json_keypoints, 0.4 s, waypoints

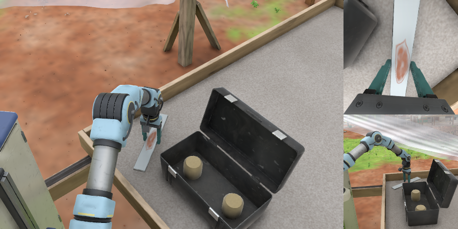R 812 -192 881, -1 0 -100, 18 98 -1, 50. Camera -135 -355 2027, 69 6 -72, 10 -99 2
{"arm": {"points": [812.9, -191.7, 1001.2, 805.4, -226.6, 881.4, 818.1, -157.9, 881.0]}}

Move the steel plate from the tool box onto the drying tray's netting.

{"arm": {"points": [812.4, -191.6, 948.1, 805.9, -221.4, 828.3, 816.7, -162.5, 828.0]}}
